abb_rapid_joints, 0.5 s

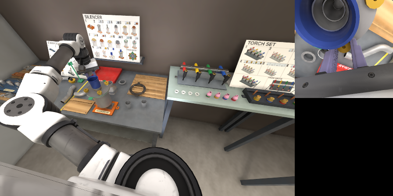R joints -81 102 86 69 80 98 -31, 673 445 211, 0 1 -100, -67 74 0, 24. Torso joints 561. Base. Head 11 49. Camera 247 16 610, 65 13 -75, 20 -98 0
MoveAbsJ [-80.9,102.2,86.2,68.7,80.4,97.8,-30.9], vmax, fine, tool0;
g_MoveTo 24.1;
Set_torso [560.5];
Set_base [0.0,0.0,0.0];
Set_head [11.4,48.6];

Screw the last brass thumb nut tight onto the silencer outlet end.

MoveAbsJ [-80.4,100.7,84.2,68.1,82.5,99.6,36.8], vmax, fine, tool0;
g_MoveTo 0.2;
Set_base [-0.1,0.0,0.0];
Set_head [11.3,48.6];
